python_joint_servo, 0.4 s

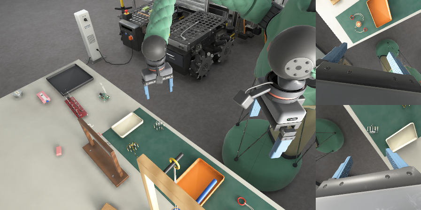R joints 118 9 -108 92 -63 77 -31, 713 183 175, 0 -1 -100, 96 29 -1, 91. L joints 23 115 1 117 122 -100 25, 481 563 363, 0 0 -100, 0 -100 0, 110. Torso joints 495. Camera 717 864 788, 1 -70 -71, -99 7 -8
right.servo_j([2.053, 0.151, -1.881, 1.606, -1.094, 1.350, -0.538])
right.gripper.move(0.091)
left.servo_j([0.397, 2.012, 0.010, 2.035, 2.132, -1.746, 0.428])
left.gripper.move(0.110)
torso.move(0.495)

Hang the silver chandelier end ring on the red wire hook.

right.servo_j([2.011, 0.041, -1.954, 1.520, -1.096, 1.260, -0.283])
right.gripper.move(0.088)
left.servo_j([0.397, 2.014, 0.012, 2.036, 2.135, -1.746, 0.429])
